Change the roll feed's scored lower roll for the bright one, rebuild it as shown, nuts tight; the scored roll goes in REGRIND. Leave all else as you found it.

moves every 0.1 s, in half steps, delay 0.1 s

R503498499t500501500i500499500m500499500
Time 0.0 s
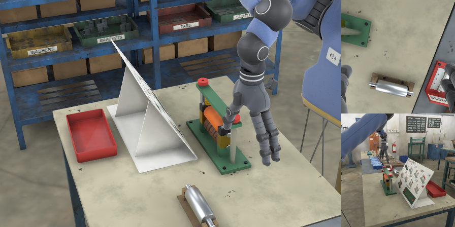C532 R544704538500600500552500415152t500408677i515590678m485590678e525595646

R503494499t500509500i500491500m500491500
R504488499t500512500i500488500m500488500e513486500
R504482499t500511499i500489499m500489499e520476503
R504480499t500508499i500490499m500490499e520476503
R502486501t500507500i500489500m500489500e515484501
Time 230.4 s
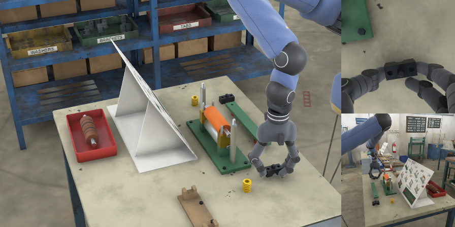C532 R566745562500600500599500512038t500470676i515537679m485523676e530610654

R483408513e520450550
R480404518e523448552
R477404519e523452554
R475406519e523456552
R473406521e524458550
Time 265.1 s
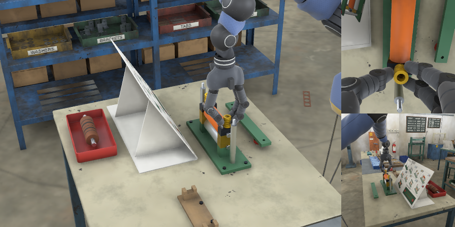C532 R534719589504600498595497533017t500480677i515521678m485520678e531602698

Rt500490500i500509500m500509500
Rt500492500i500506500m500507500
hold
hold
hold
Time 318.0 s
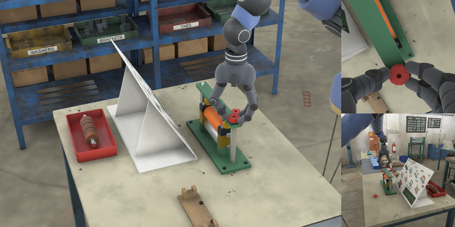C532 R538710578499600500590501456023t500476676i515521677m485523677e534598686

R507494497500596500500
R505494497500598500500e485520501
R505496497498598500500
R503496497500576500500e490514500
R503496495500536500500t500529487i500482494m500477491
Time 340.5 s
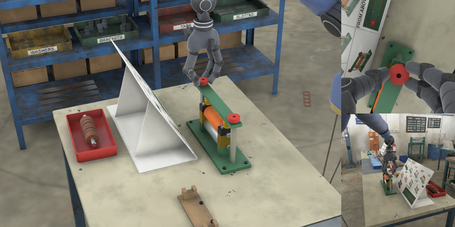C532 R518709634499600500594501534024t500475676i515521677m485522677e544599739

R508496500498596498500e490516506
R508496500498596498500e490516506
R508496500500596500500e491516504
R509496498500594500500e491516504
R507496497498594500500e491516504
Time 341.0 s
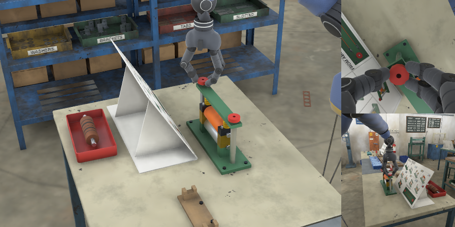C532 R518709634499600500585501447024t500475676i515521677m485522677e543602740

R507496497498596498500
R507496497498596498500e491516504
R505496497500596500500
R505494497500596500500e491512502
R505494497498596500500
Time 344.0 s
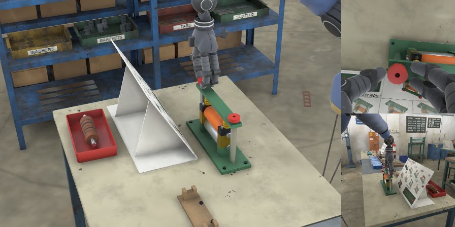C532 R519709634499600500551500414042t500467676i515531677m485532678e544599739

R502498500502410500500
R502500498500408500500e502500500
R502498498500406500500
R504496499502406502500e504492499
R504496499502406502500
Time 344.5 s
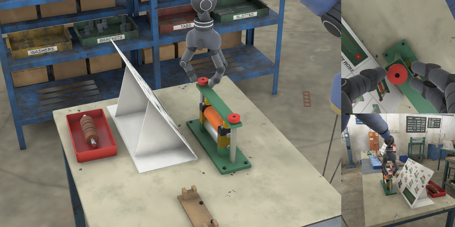C532 R519709634499600500600501495042t500467676i515531677m485532678e545599739

R502498498500406500500e506490499
R502498498500406500500
R502496498500404502500e506492499
R504498499500406500500
R504498501502406500500e507492497
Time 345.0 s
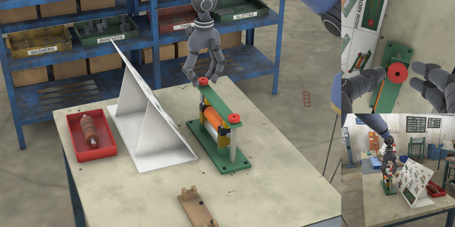C532 R519709634500600500572500569042t500467676i515531677m485532678e547595738

R502498500502406502500
R502496498500406502500e509490498
R502498498500406500500
R504498499500406500500e507490497
R502498498500406500500
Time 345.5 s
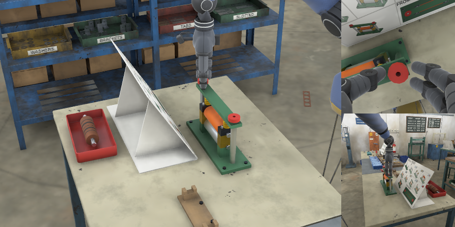C532 R519709634500600500482500598042t500467676i515531677m485532678e550591736

R502496498500406500500
R504496499500406500500e509490496
R504498499500410502500
R504498499500412502500e499504504
R502496500502410500500
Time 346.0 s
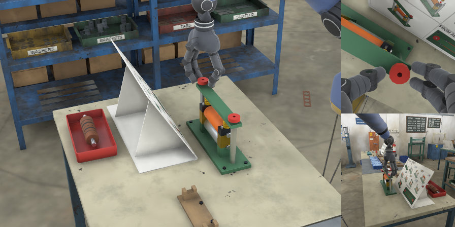C532 R519709634499600500413500549042t500467676i515531677m485532678e552589736

R500498500502408500500
R502498498500428500500
R504496499500466500500
hold
hold
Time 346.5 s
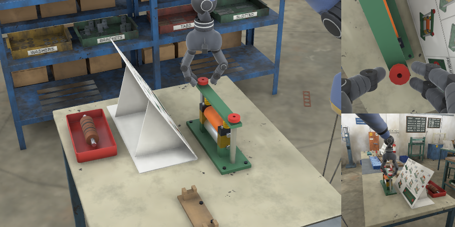C532 R519709634500600500400500509042t500467676i515531677m485532678e552588735

hold
Rt500507500i500493500m500492500
Rt500511500i500489500m500489500e492512506
Rt500511500i500489500m500489500
Rt500503500i500498500m500498500
R502498498t500512495i500492497m500491497
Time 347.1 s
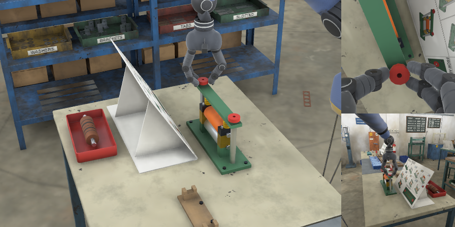C532 R519709634500600500400500509027t500475677i515524678m485524678e552589735

Rt500523489i500484493m500483493
Rt500528486i500479491m500478491
Rt500527487i500480492
Rt500528487i500478492m500477491
hold
R502496500500520500500e476534517
R500496500500560500500e455564527
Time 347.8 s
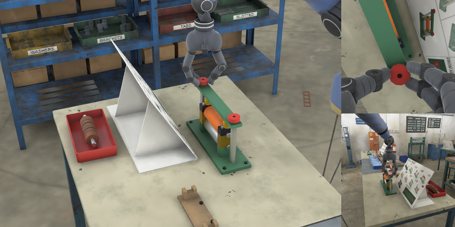C532 R519709634499600500401499511024t500477675i515523677m485523677e549592736

R500496500500586500500
R502496500500594500500
R502496500500596500500
R502496502500596500500e492514506
R503496503500594500500
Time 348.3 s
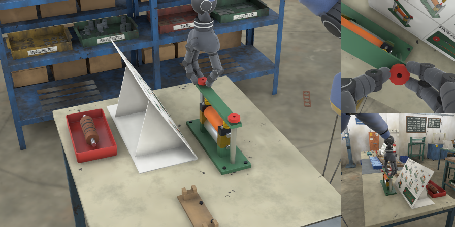C532 R519710634500600500448500585024t500476676i515522677m485522677e544600739

R503496503500594500500e495508505
R503496503500592500500e504496501
R505496503500592500500
R505496503500594500500e495510505
R505496503500596500500i500480493m500479492
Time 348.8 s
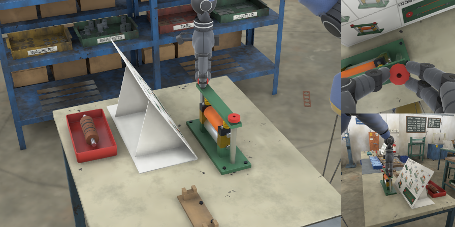C532 R518710634499600500533500594024t500476676i515522677m485522677e543601739

R506496501500596500500e493512505
R506496501500594500500
R508496502500594500500e493512505
R506496501498596500500e494512507
R506496501498596500500
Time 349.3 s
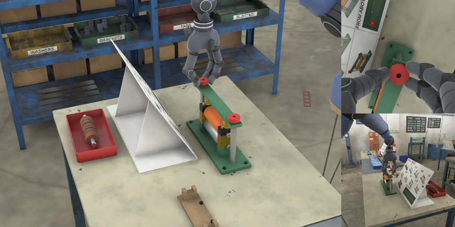C532 R518710634499600500595501532024t500475676i515521677m485521677e542603740

R508496500500594500500e493514505
R506496499500594498500e494510501
R506496499500596498500
R506496499500596500500e491514504
R507496497500594500500
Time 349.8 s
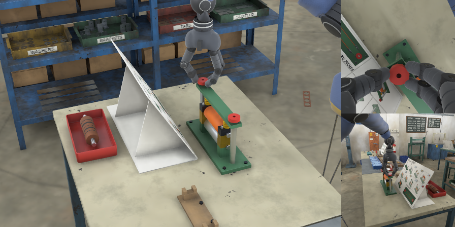C532 R518710634500600500588501453024t500476676i515521677m485522677e540606741

R507496497498594500500e495512505
R507496497498594500500
R505496497500596500500e495510503
R505496497500596500500
R505496497500596500500e493512505
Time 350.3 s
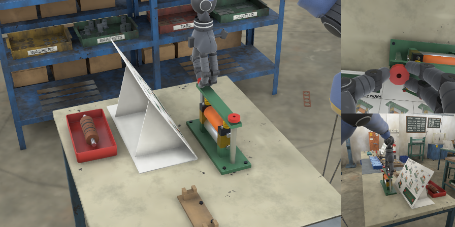C532 R519710634499600500518500402024t500476676i515522677m485522677e539609741

R503496497498594500500
R503496497498592500500e495510505
R503496497500592500500e508486500
R503496497500592500500e513478497
R502496498500592500500
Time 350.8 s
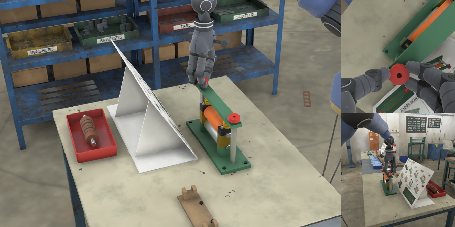C532 R519710634499600500435500424024t500476676i515522677m485522677e539607740

R502496498498584500500e499508506
R502496498500550500500
R502496498500516502500
hold
R502496500500500500500
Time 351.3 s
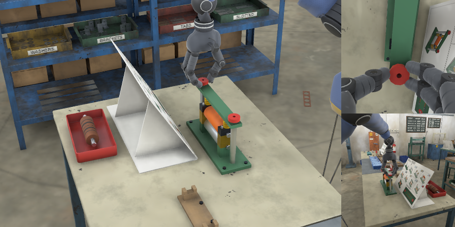C532 R519710634499600500407499464024t500476676i515522677m485522677e539608741

Rt500521492i500486495m500485495
R502494498t500506498i500496499m500496499e504494501
Rt500499500i500501500m500501500e510486500
R502494498t500498500i500502500m500502500e511484498
R502492500500490500500t500497500i500503500m500503500e511484498
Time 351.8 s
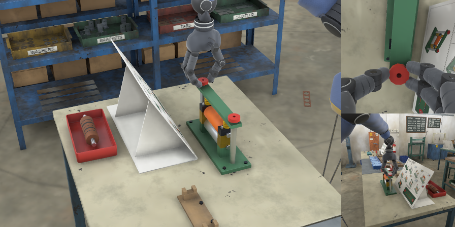C532 R519710634500600500407500464028t500473676i515524678m485524678e541605740

R502494498500456500500t500496500i500505500m500505500e508488500
R502496498500422500500t500494500i500507500m500507500
R502498498502408502500e506494501
R502498500502404502500t500498500
R504498499502404500500e506492501
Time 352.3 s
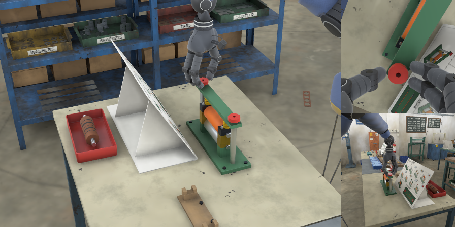C532 R519709634499600500450500413042t500467676i515531678m485531678e543602739

R504498499500406500500
R504496499500406500500e504494501
R502498500502408500500e498504502
R502498498502410500500
R502498498500408500500e500502502
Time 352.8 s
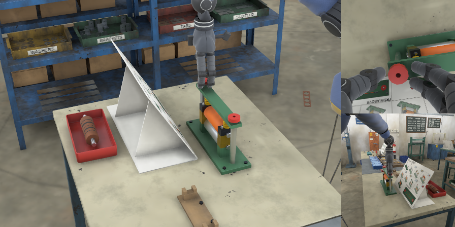C532 R519709634499600500528500404042t500467676i515531678m485531678e544601739

R502496498500406500500
R504498499502406502500e504492499
R504498499502406502500
R504496499500406500500e508492500
R502498500500406500500
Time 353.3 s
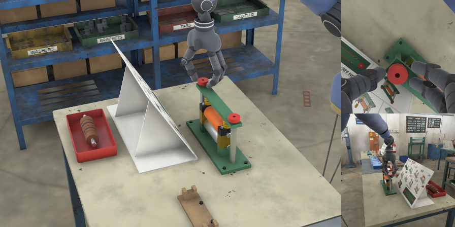C532 R519709634500600500596500471042t500467676i515531678m485531678e546598738

R502498500500406502500e508490500
R502498498500406500500
R504496499502406500500
R502498498502406502500e507492497
R502498498500406502500
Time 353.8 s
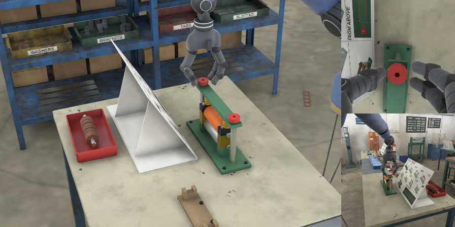C532 R519710634499600500582500557042t500467676i515531678m485531678e548594737

R504496499500406500500e509490498
R502498498500406500500
R502498498500406500500e507488497
R502498498500406500500
R504496499500406502500
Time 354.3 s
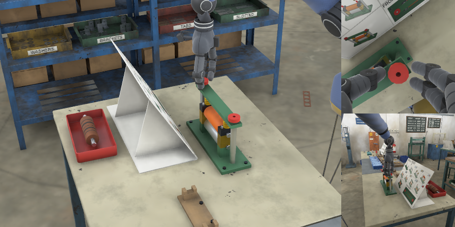C532 R519710634500600500515500599042t500467676i515531678m485531678e550590736

R504498499500408502500
R502498500502412500500
R502498500502412500500
R502496498500408500500
R504496499500406500500e508494500
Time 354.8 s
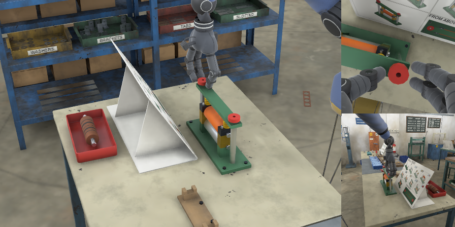C532 R519710634500600500428500569042t500467676i515531678m485531678e551589735

R504498499500406502500
R504498499500406502500e509488496
R502496498500432500500
R502496498500470500500
hold
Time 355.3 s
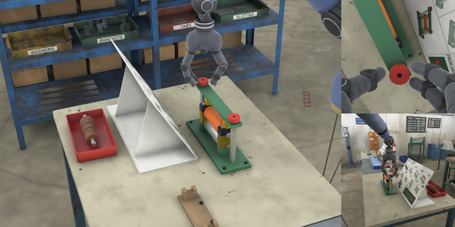C532 R519710634499600500400499509042t500467676i515531678m485531678e554586734

hold
hold
Rt500508500i500491500m500491500e491510502
R502496498t500511500i500489500m500488500e488518508
Rt500511500i500489500m500489500e490516506
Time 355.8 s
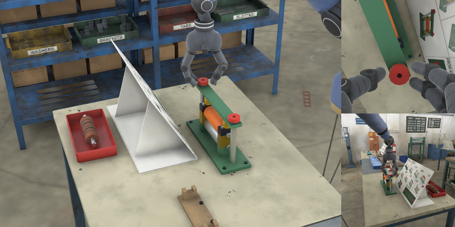C532 R519710634499600500400499509030t500473676i515525678m485525678e553587735

R502496500500506500500t500506498i500496498m500495498e488516506
R504496499500536500500t500517493i500489495m500488495e488512506
R504498499500570500500t500527487i500481492m500480491
R502496498500586500500t500528487i500479492m500479492e490514506
R502496500500592500500t500529487i500478492m500477492
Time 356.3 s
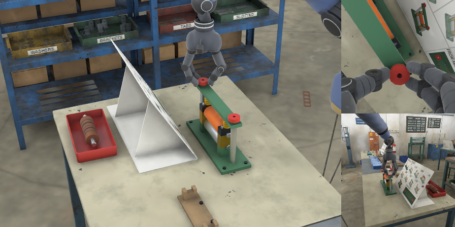C532 R519710634499600500414500551024t500476676i515523677m485523677e551590736

R504494501500594500500e490516508
R504494501500594500500
R503496503500594500500e490516508
R503496503500596500500
R506494501500596500500e490516508
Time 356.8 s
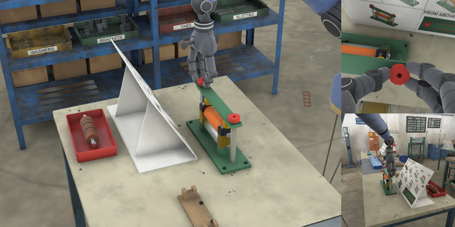C532 R519710634499600500487500599024t500476676i515522677m485522678e548594737

R506496501498594500500
R506496501498594500500e490516510
R506494501500594500500
R508496502500594500500e491514504
R508496502500594500500e492516506
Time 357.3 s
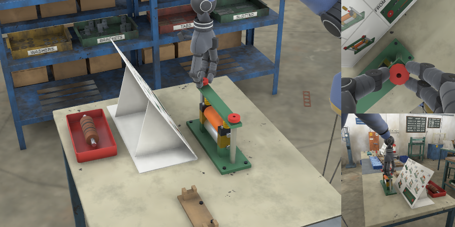C532 R518710634499600500569501572024t500475676i515521677m485521677e546597738

R508494502500594500500e490516506
R508496500498594498500e490516506
R508496500498594498500e490516506
R508494500500594500500e491516504
R506496499500596500500e491514504
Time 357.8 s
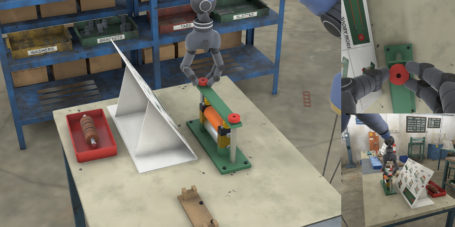C532 R518710634499600500600501499024t500475676i515521677m485521678e544600739

R506496499500594500500
R507494497500594500500
R507496497498594500500e493514505
R507496497498594500500
R507494497500594498500
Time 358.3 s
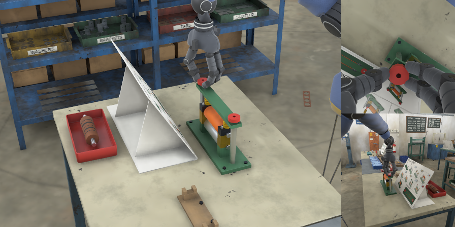C532 R519710634499600500554501416024t500475676i515521677m485521678e542603740

R505496497500594498500e491514504
R505496497498594500500
R505494497498594500500e494512507
R505496497500594500500
R505496497500594500500e493512503
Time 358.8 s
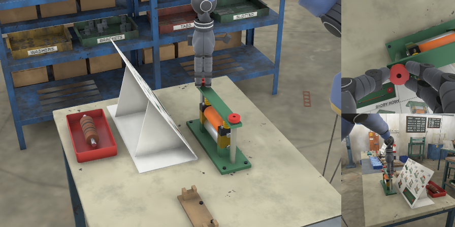C532 R519710634499600500467500406024t500476676i515521677m485522678e540606740

R502494498498594500500
R502494498498596500500e494514507
R502496498500596500500
R502496498500570500500
R502496498500530500500
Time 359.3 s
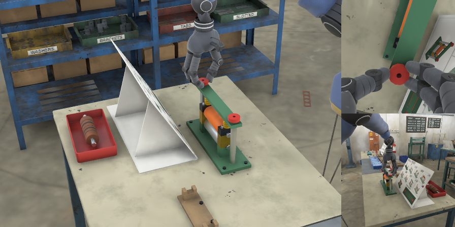C532 R519710634500600500408500461024t500476676i515522677m485522678e538609741

hold
hold
R502494500t500522491i500486495m500485494e509490504
R502492500t500506498i500496499m500495499e514482503
Rt500499500i500501500m500501500e512482501
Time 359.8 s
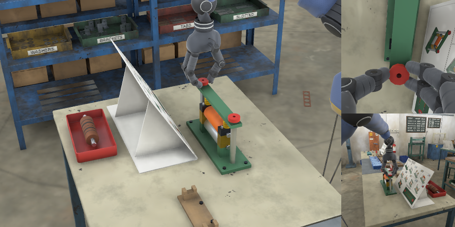C532 R519710634500600500407500463024t500475676i515522677m485522678e540606740

R502492498500494502500t500498500i500502500m500502500e512484501
R502492498500460502500t500497500i500503500m500503500e510488502
R502494498500424500500t500497500i500504500m500505500e506492501
R502498498500408500500t500494500i500506500m500509500
R504500499502404500500m500506500e504494501
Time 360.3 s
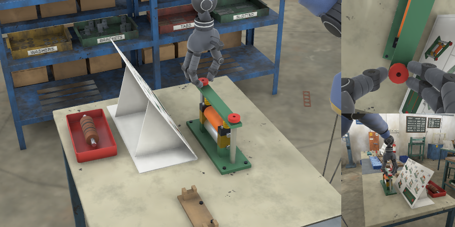C532 R519709634499600500434499425036t500470677i515527678m485528678e542603740

R504498501502404500500t500497500i500504500
R504496499502404500500e506492499
R502498498500406500500
R502498498500410500500
R502498500500412500500
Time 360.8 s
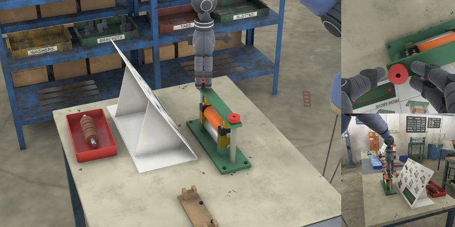C532 R519709634500600500518500402042t500467677i515531678m485532678e544601739

R502498498502410502500
R504496499502406502500e502496498
R504496499502404500500
R504498499500406500500e506492499
R502498498500406500500
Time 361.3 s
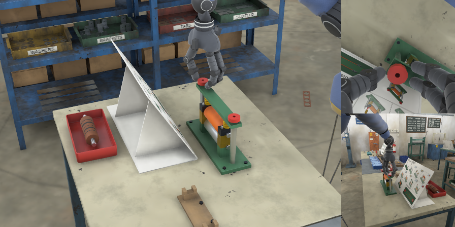C532 R519709634500600500583501445043t500467677i515531678m485532678e545599739

R502496498500404502500e506492499
R502498498500404502500
R504498499502404500500e505492497
R502498500502406500500e507488495
R502496498500406500500
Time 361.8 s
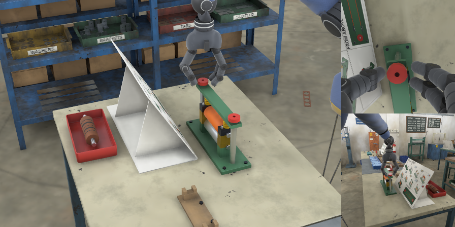C532 R519710634500600500591500541043t500467677i515531678m485532678e547595737

R504496499500404502500e506492499
R502498498500404502500
R502498498500406500500e509490496
R502498498502406500500
R504496499500404502500
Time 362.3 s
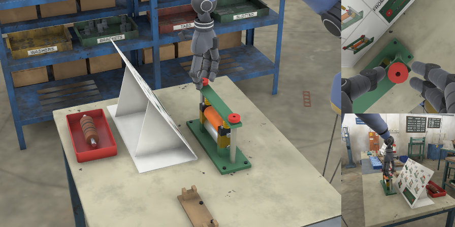C532 R519710634500600500533500595043t500467677i515531678m485532678e550592736

R504498501500404500500e508490500
R502498500500406500500
R502498498500408500500
R502498498502410502500e495506503
R504498499502418502500
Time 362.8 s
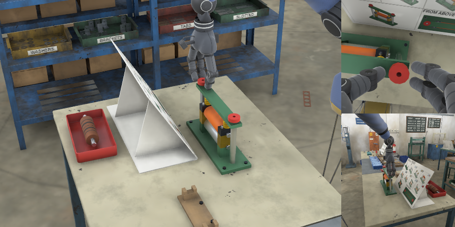C532 R519710634500600500446500584042t500467677i515531678m485532678e551590735

R504498499500450500500
R502498498500482500500
R502498500
hold
R502498498500502500500
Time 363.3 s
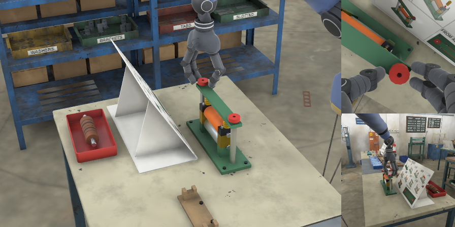C532 R519710634499600500422499563042t500467677i515531678m485532678e551590736

R502498498
Rt500508500i500492500m500491500
Rt500512500i500488500m500487500e493510505
R504496499t500509500i500493500m500493500
Rt500507498i500494499m500494498
